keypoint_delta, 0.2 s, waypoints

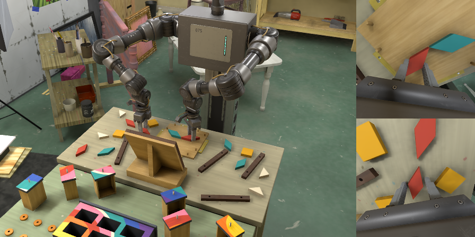R -180 1107 1579, 0 100 0, 36 0 93, 47. L 74 1096 1501, 0 100 0, -37 0 93, 36. Base. Camera 1948, 0 55 84, 100 -1 0

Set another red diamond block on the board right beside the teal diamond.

R500501500506499513495500485 L500501500495500514506500486 B500500500
